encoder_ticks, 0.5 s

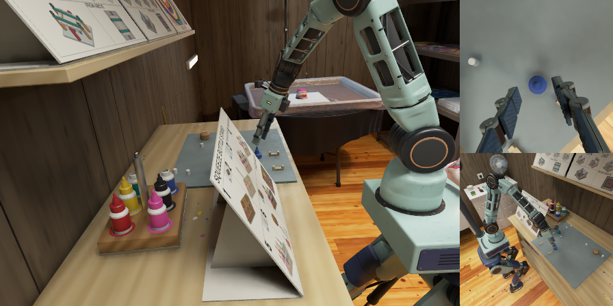R joints 9 21 -54 115 44 40 -59, 361 -390 945, 32 -19 -93, -50 -86 0, 48. Torso joints 277. Base. Camera 432 651 1342, 4 -92 -40, -100 -1 -7
2147,2286,1434,3353,2547,2506,1378,48,277,0,0,2048

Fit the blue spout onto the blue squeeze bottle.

2199,2345,1489,3367,2650,2469,1284,48,277,0,0,2048
